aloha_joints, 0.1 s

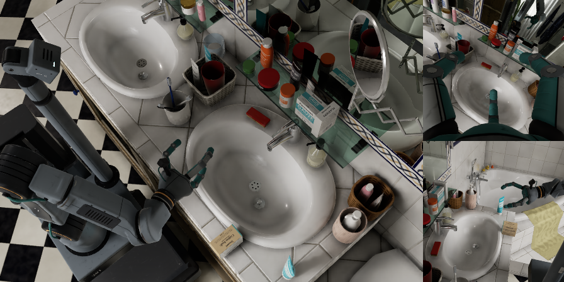R joints -33 1 130 62 86 -53, 223 393 363, -36 90 -25, 93 32 -18, 104, tips 0 -63 147, 50 29 147, -50 29 147. Torso joints 460. Camera 696 187 1471, -39 21 -90, 62 78 -9
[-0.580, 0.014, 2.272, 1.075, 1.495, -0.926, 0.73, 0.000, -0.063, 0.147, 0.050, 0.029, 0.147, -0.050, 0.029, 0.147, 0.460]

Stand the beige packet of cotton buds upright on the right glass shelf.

[-0.490, 0.068, 2.310, 1.081, 1.370, -1.122, 0.62, 0.000, -0.056, 0.147, 0.043, 0.025, 0.147, -0.043, 0.025, 0.147, 0.460]
